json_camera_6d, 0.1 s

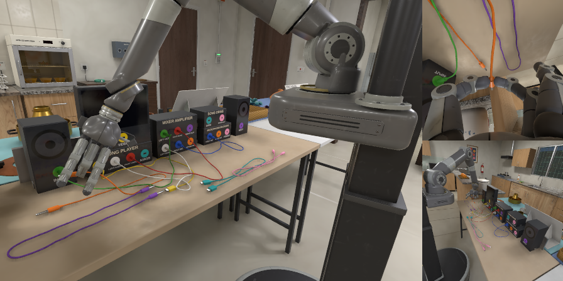R -370 94 672, -44 90 -5, 39 14 -91, 6, tips 0 -17 157, 30 94 177, 0 12 162, -30 105 172. Base. Camera 437, 4 -95 -32
{"arm": {"position": [-0.370, 0.094, 0.672], "rotation": [0.810, 0.415, 0.414, 0.392, 0.142, -0.909], "gripper": 0.006, "thumb": [0.000, -0.017, 0.157], "index": [0.030, 0.094, 0.177], "middle": [0.000, 0.012, 0.162], "ring": [-0.030, 0.105, 0.172]}, "base": [0.000, 0.000, 0.000]}

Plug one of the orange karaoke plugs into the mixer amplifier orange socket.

{"arm": {"position": [-0.336, 0.068, 0.700], "rotation": [0.843, 0.444, 0.303, 0.297, 0.084, -0.951], "gripper": 0.000, "thumb": [0.000, -0.001, 0.147], "index": [0.030, 0.095, 0.176], "middle": [0.000, -0.015, 0.141], "ring": [-0.030, 0.108, 0.170]}, "base": [0.000, 0.000, 0.000]}
